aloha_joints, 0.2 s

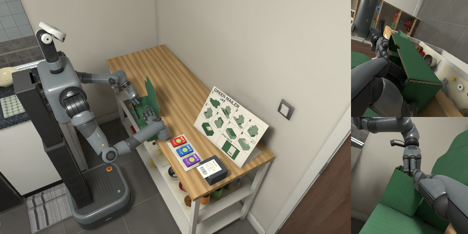R joints 6 28 -12 93 98 -76 -71, 455 -107 863, -10 57 -82, 20 82 54, 24, tips 51 105 73, 33 139 101, 6 153 102, -22 148 93. L joints 4 39 -33 124 49 -58 -61, 467 87 901, 47 -5 -88, 9 100 0, 17, tips 16 -32 121, 25 -67 124, 6 -65 122, -14 -43 57. Torso joints 745. Base. Camera 48 -1223 2113, 34 62 -71, 87 -49 0
[0.063, 0.688, -0.576, 2.162, 0.859, -1.005, -1.065, 0.18, 0.016, -0.032, 0.121, 0.025, -0.067, 0.124, 0.006, -0.065, 0.122, -0.014, -0.043, 0.057, 0.099, 0.486, -0.211, 1.614, 1.716, -1.319, -1.239, 0.25, 0.051, 0.105, 0.073, 0.033, 0.139, 0.101, 0.006, 0.153, 0.102, -0.022, 0.148, 0.093, 0.745, 0.000, 0.000, 0.000]

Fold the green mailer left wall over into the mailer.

[0.052, 0.691, -0.576, 2.156, 0.853, -0.980, -1.085, 0.01, 0.020, -0.053, 0.114, 0.024, -0.055, 0.121, 0.006, -0.056, 0.120, -0.014, -0.043, 0.058, 0.107, 0.478, -0.223, 1.578, 1.707, -1.320, -1.245, 0.27, 0.053, 0.104, 0.075, 0.033, 0.142, 0.098, 0.006, 0.152, 0.102, -0.022, 0.150, 0.087, 0.744, 0.000, 0.000, 0.000]
